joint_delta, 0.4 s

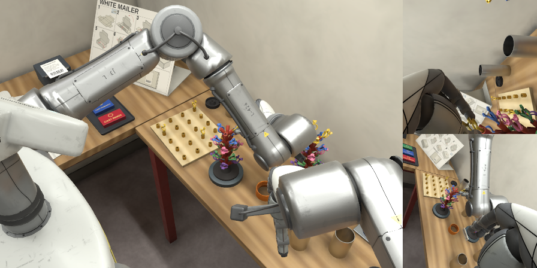R joints 81 95 -49 133 -71 64 -161, 388 -197 389, 0 0 -100, 71 70 0, 104, tips 9 -10 133, 25 112 135, 7 113 135, -11 113 131. L joints 113 18 -122 93 95 -104 105, 620 128 222, -36 68 -64, -81 -57 -14, 6, tips 16 -35 134, 17 -67 136, 7 -49 69, -11 -45 62. Torso joints 721. Base. Camera 69 -405 960, 43 56 -71, 77 -64 -3

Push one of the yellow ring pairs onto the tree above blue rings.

Rt500500500i500500500r500500500 L491490491494500490493494t501494498i500506498m500500500r500500500 B500500500
